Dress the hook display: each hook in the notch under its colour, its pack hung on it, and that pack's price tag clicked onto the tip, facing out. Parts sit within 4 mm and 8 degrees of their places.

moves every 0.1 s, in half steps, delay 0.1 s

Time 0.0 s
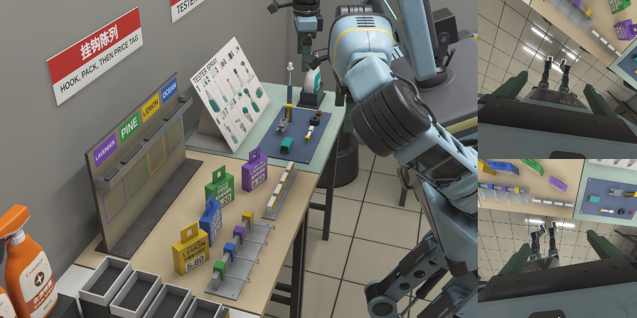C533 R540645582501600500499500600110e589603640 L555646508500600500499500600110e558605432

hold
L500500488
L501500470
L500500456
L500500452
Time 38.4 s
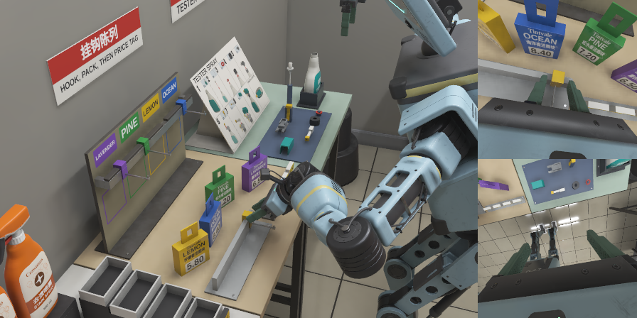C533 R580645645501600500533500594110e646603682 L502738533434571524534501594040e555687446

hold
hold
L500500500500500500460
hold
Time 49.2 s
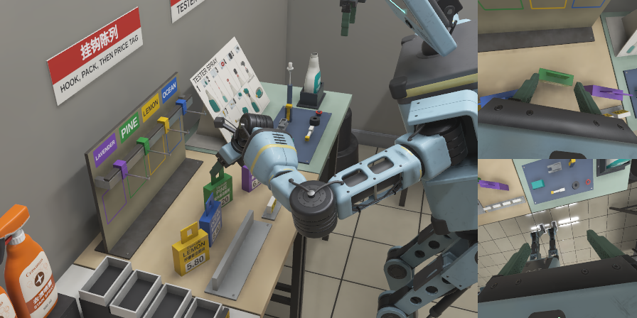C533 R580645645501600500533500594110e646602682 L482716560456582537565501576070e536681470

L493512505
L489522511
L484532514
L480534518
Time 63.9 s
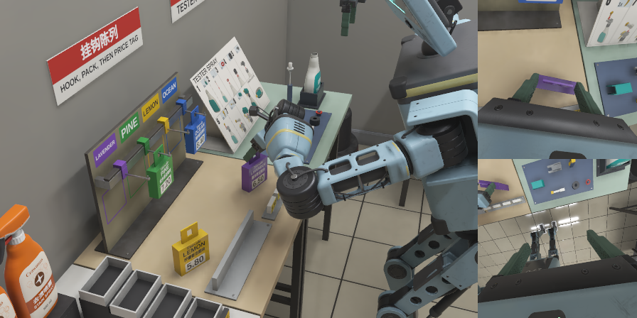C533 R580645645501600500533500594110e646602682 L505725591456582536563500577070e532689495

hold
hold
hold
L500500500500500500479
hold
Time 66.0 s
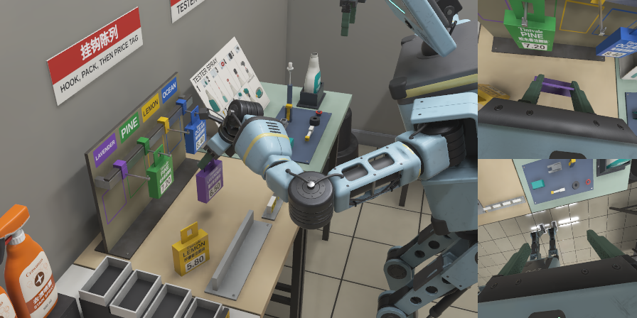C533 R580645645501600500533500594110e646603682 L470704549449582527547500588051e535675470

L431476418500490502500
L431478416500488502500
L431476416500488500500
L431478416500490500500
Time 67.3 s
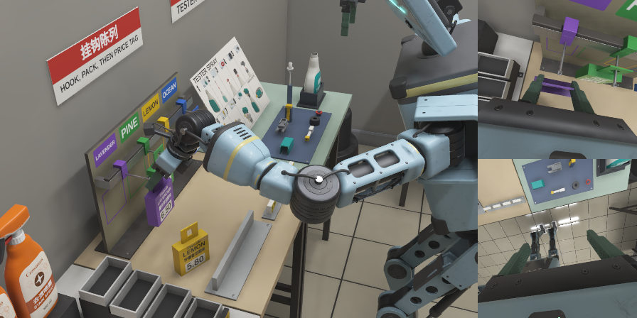C533 R580645645501600500533500594110e646603682 L442695515445582519534501594051e536668466

L468498514
L458500517
L452504519
L454510517
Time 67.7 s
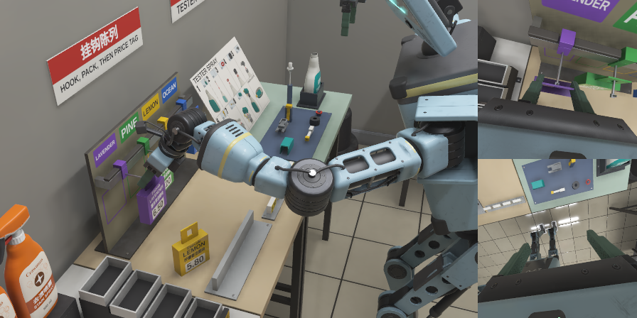C533 R580645645501600500533500594110e646602682 L435695518445581519534500594051e532667473

L468514512
L483514506
hold
hold
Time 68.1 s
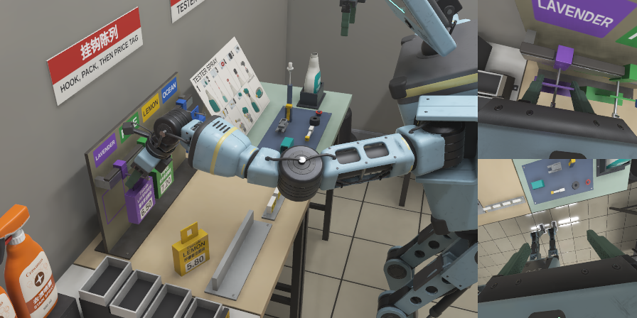C533 R580645645501600500533500594110e646602682 L428698521445581519534501594051e529667483

L500500500
hold
hold
hold
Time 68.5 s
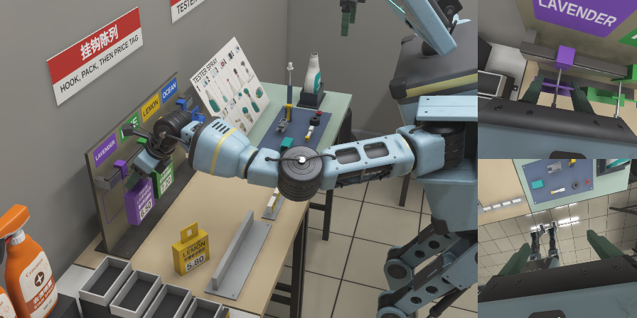C533 R580645645501600500533500594110e646602682 L428698521445581519533501594051e529667483

L500500500500502500511
hold
hold
hold
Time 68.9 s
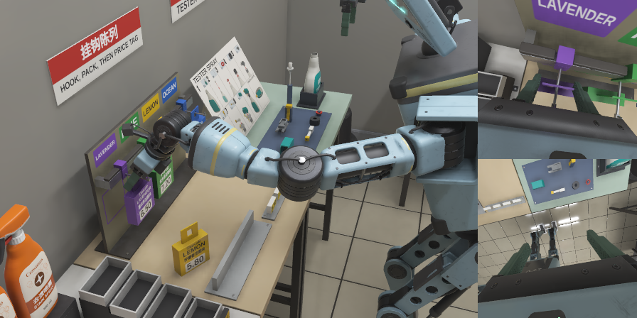C533 R580645645501600500533500594110e646602682 L428698521445581520534501594062e529667483

hold
L508490497
L519478492500500500508
L534484482500506500500
L550506469500516498500
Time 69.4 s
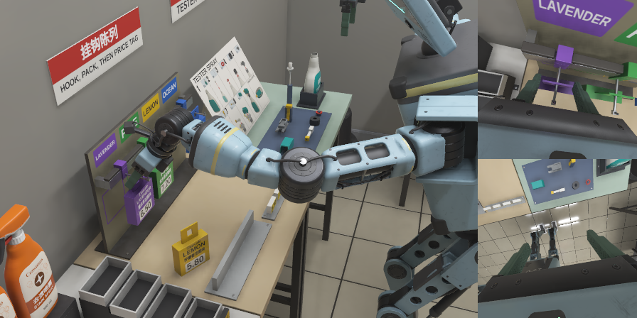C533 R580645645501600500533500594110e646602682 L431695520445581520535501594070e531667477

L563530459500524498500e538520412
L572544454500528498500
L576550450500532498500
L576552448500532498500
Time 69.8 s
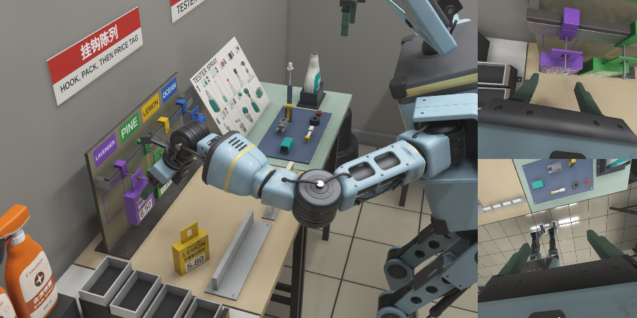C533 R580645645501600500533500594110e646602682 L443701512449581528549501587070e538671462

L576552448500532498500
L576550450500532498500
L563542459502526498500
L544530471502518500500
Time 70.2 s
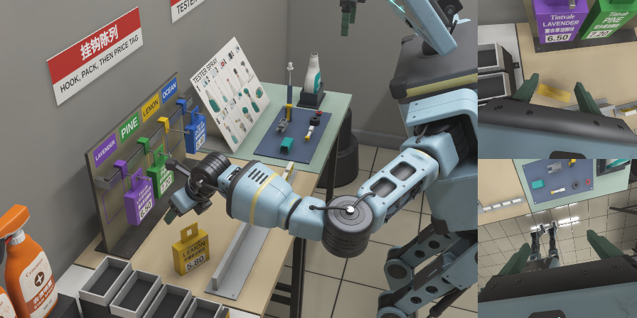C533 R580645645501600500533500594110e646602682 L462713500459582540570500572070e554674443

L524516485500512500500
hold
hold
L493512505
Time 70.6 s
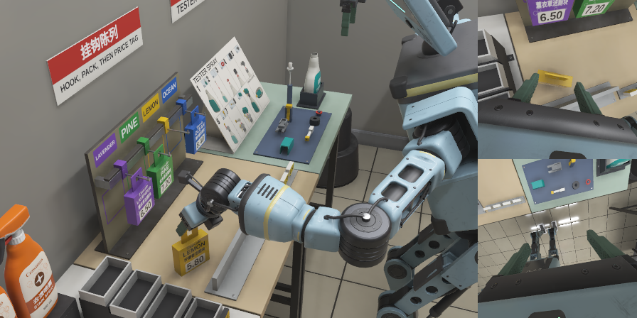C533 R580645645501600500533500594110e646602682 L466716497462582543575500566070e556673440

L491522509
L486532513500498500500
L484536516
L486534515e486508515
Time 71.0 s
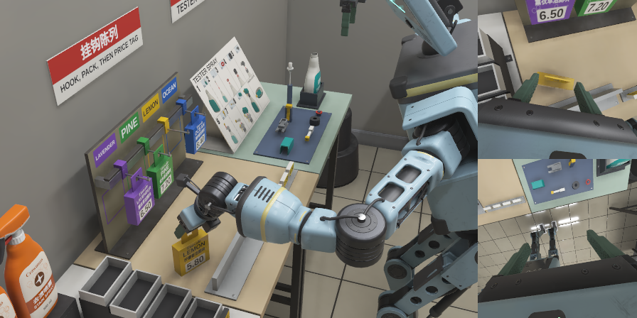C533 R580645645501600500533500594110e646602682 L464720499462582543574500567070e555675442

L491526511
L495512506
hold
hold
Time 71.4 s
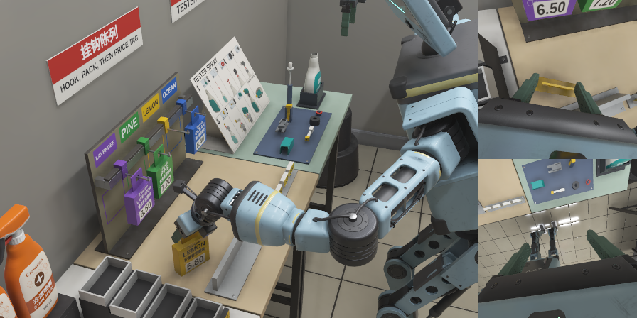C533 R580645645501600500533500594110e646602682 L462725501461582543574500567070e552677445

L500500500500500500479
hold
hold
hold
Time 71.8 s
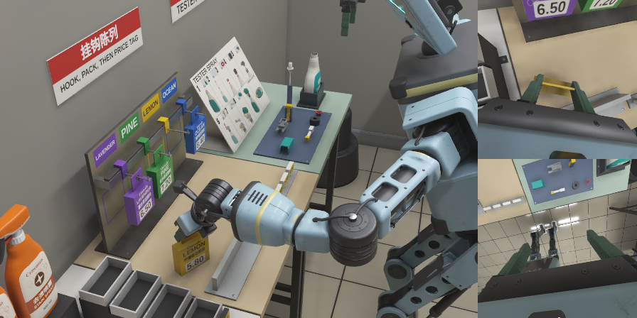C533 R580645645501600500533500594110e646602682 L462726501461582543574500567052e552677445

L500496500
L500478500500498500500
L499458506500496500500
L499444530500492500500
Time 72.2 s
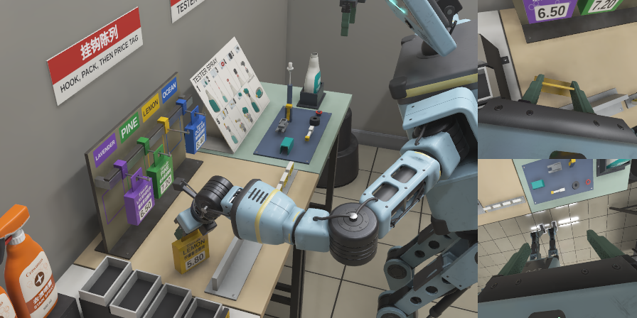C533 R580645645501600500533500594110e646603682 L462722501461582542573500568051e552676444

L499438558500486500500
L501448583498482500500
L501462599498480502500
L500470605500480502500
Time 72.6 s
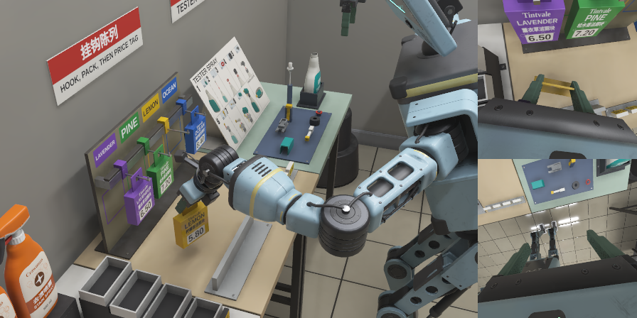C533 R580645645501600500533500594110e646602682 L462710518456582536564501577051e546675451

L500470605502480500500
L500470605502480500500e454494571
L500470603500480500500
L502470603500480500500
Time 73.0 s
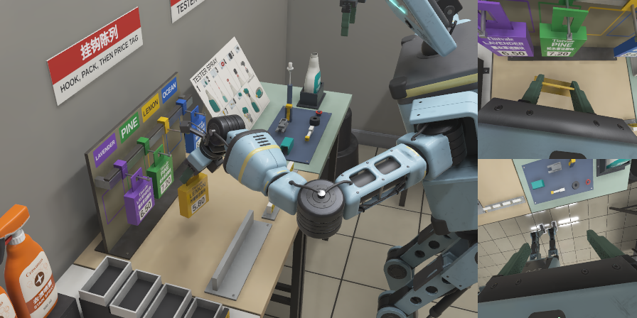C533 R580645645501600500533500594110e646602682 L462704539451582530553501585051e538675462

L502470605500480500500
L502470603500480500500
L501470599500482500500
L501478579500486500500
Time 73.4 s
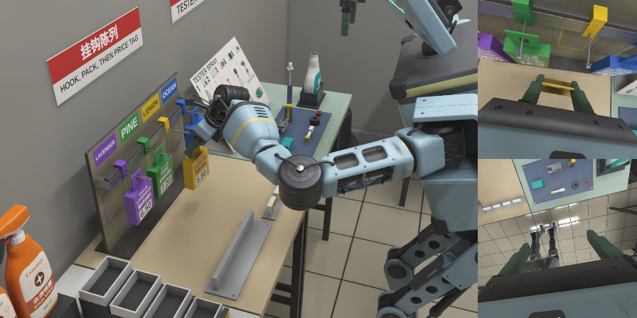C533 R580645645501600500533500594110e646602682 L462698562447582522540501592051e530673483

L502484555502490500500
L501492526
L501496510500498502500
hold
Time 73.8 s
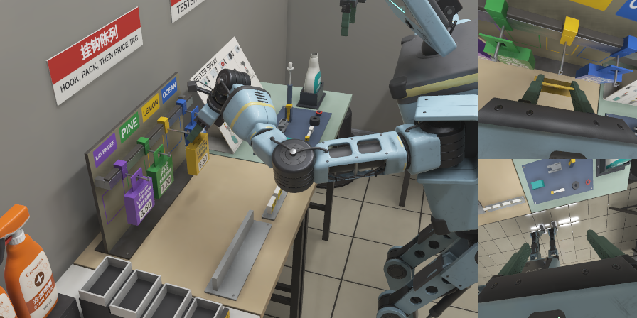C533 R580645645501600500533500594110e646603682 L462695572445582519534501594051e527671497

L500500502500500500500
hold
hold
L492498503e500492504
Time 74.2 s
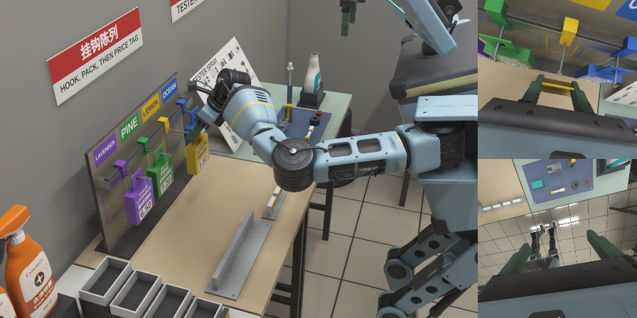C533 R580645645501600500533500594110e646603682 L462695572445582519534501594051e527671497

L481500508e499490512
L468500514
L460502518500502500500
L454502519
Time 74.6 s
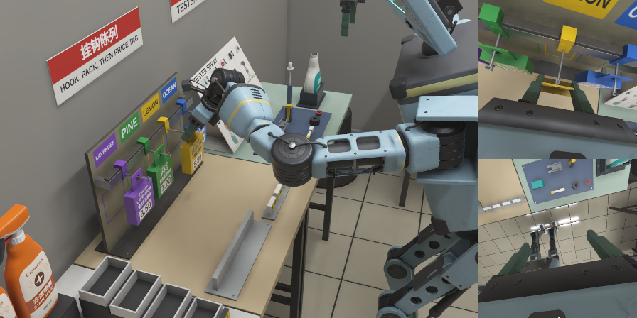C533 R580645645501600500533500594110e646603682 L457695574446582519534501594051e527669500

L454510517
L468514512
L483514506
L494510501
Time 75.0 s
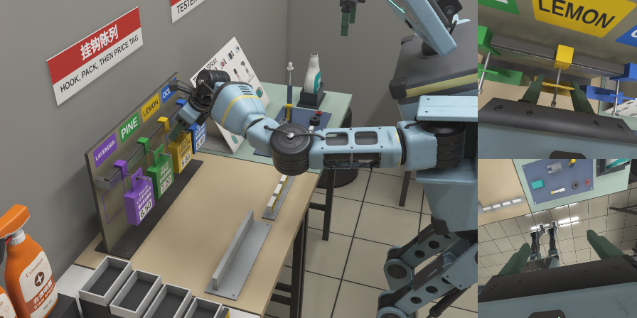C533 R580645645501600500533500594110e646603682 L448698578446582519534501594051e527668510

hold
hold
hold
L500500500500500500511
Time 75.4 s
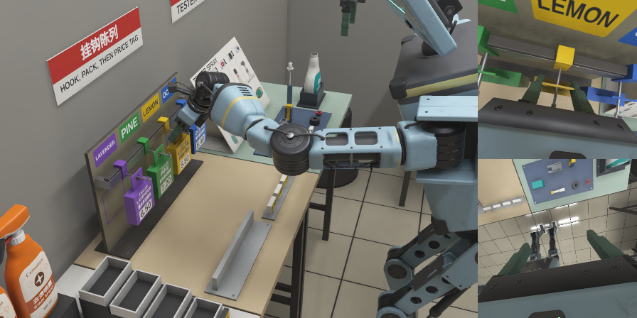C533 R580645645501600500533500594110e646603682 L448698577445581519534501594051e527668510

hold
hold
hold
L506492499
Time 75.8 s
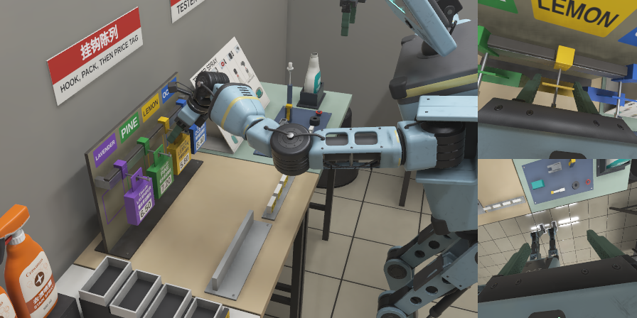C533 R580645645501600500533500594110e646603682 L448698577445581519534501594062e527668510

L517478494
L538472486
L565476477
L583494477500500500494e502510434
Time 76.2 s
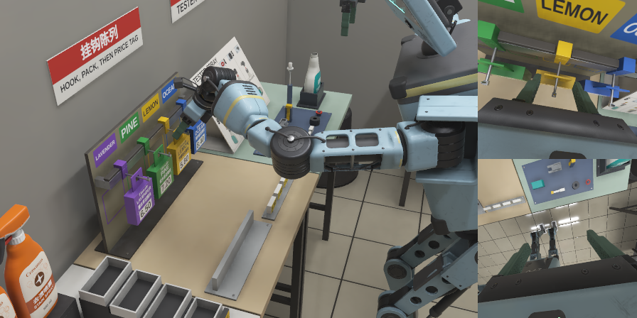C533 R580645645501600500533500594110e646603682 L456693575445581520534501594062e527669502

L592520486500500498500e504518444
L595542497498500496500e506526462
L592554508499500494500
L589558514499500494500
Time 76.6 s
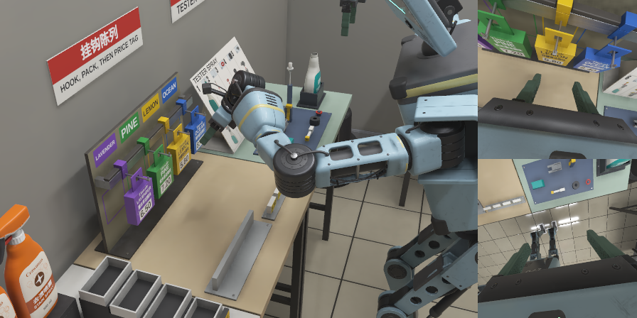C533 R580645645501600500533500594110e646603682 L474699573446582519534500594060e528672493

L589560514499500494500
L587560514498500496500
L587560514496500496500
L589558516497500494500
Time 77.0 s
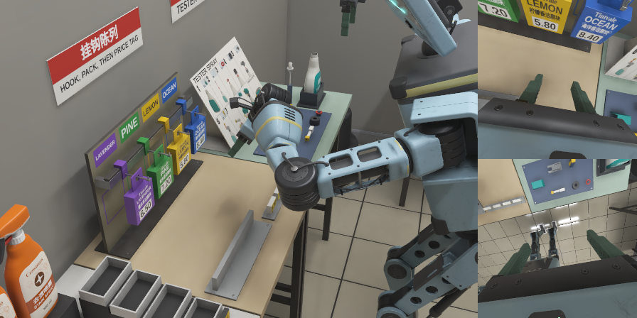C533 R580645645501600500533500594110e646603682 L493712577449584518534500594056e530680492

L589558516499500494500e509532513
L587558514499500494500e511532513
L587558514e512536519
L587558516498500496500
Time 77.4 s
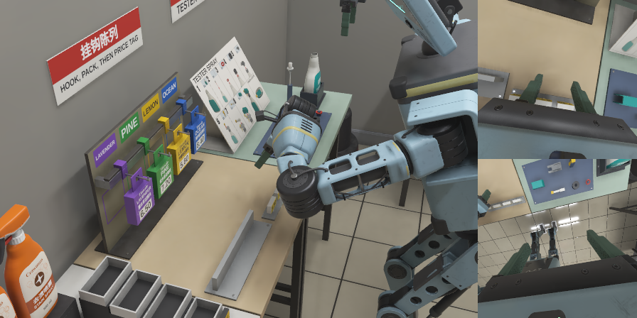C533 R580644645501600500533500594110e646602682 L513725580453586517534500594056e532688495

L585558514499500494500
L573548512499500494500
L555536510
L532520506
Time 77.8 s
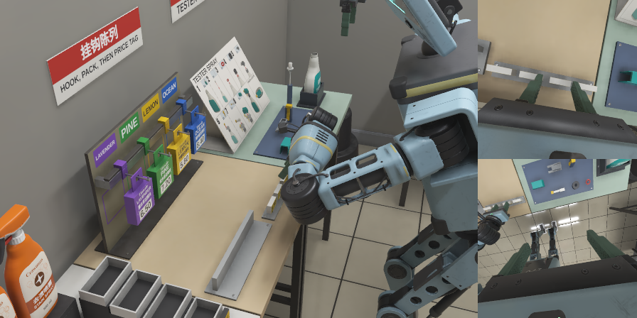C533 R580645645501600500533500594110e646603682 L530736583456588516534500594056e535697500

L512508501
hold
L500500500
hold
L496508504
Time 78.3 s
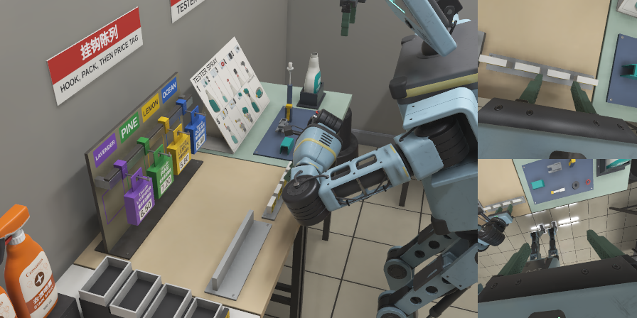C533 R580645645501600500533500594110e646602682 L533738584456588516534500594056e537699501

L487520509
L481530510
L481534508e502504502
L485528504
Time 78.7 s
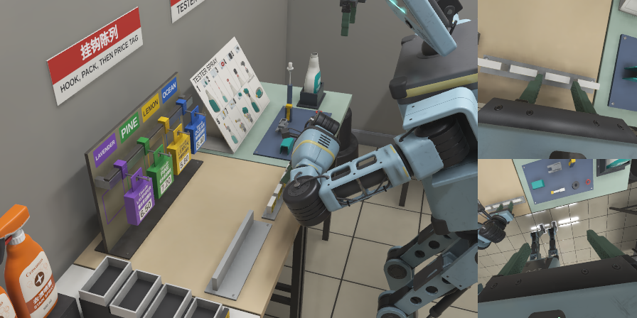C533 R580645645501600500533500594110e646603682 L530743585456588516534500594056e537701502

L494512503
hold
hold
hold
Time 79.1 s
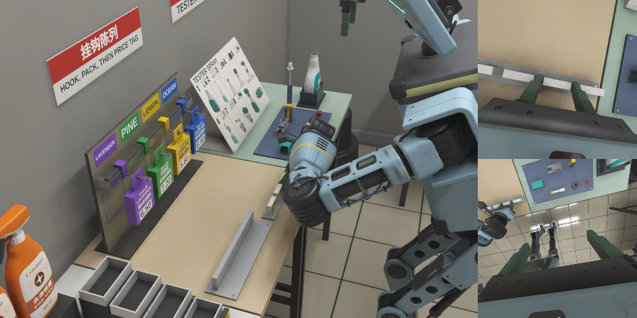C533 R580645645501600500533500594110e646603682 L529745586456588516534500594056e537701502

L500500500500500500460
L500500500498500500460
L500500500498500500460
L500500500500500500490
L500492500500500500490
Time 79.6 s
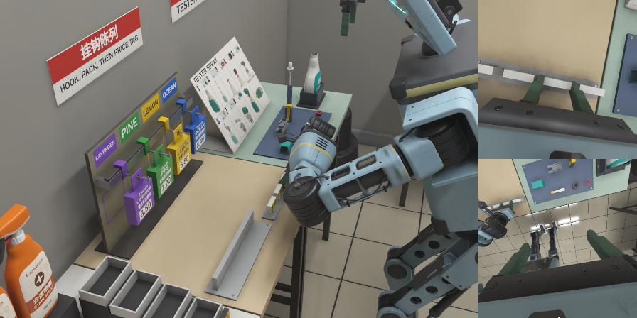C533 R580645645501600500533500594110e646603682 L528745586456588515534501594049e537701502

L500474500500500500490
L498452500
L494434497
L479428488e483462492
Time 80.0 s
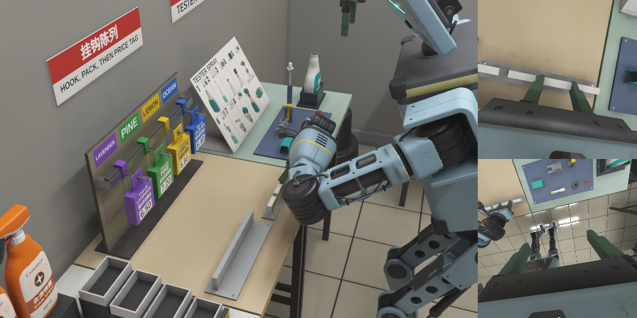C533 R580645645501600500533500594110e646603682 L528740586456588516534500594049e536699503

L455428475500500502500e481454476
L433436466e482456460
L426446461e487460454
L420448459
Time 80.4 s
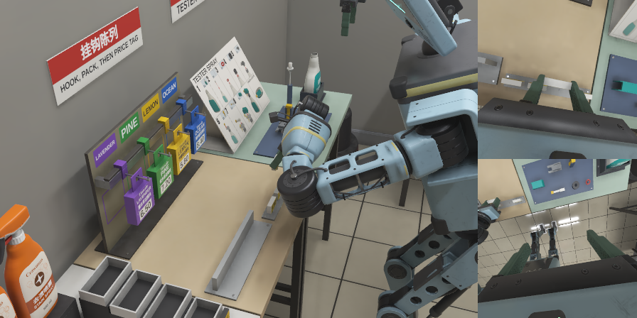C533 R580645645501600500533500594110e646602682 L517723580455588516534501594049e532688495

L420448459500498502500
L420450459
L420448459502500502500
L420448459
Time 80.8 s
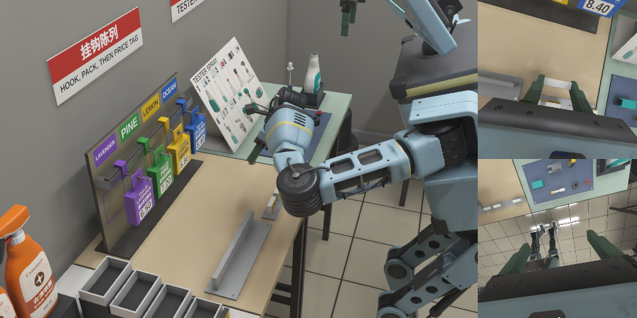C533 R580645645501600500533500594110e646602682 L502713572455588515533501594049e531682489

L420448457500500502500
L420450459
L420450459500500502500e498466482
L420448459e497464488
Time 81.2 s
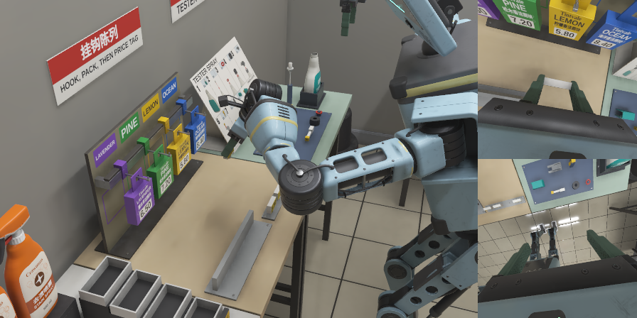C533 R580645645501600500533500594110e646602682 L484702562454587516534500594049e530676483

L420448459e496466496
L420450459502500502500
L420450459
L422452461500498502500
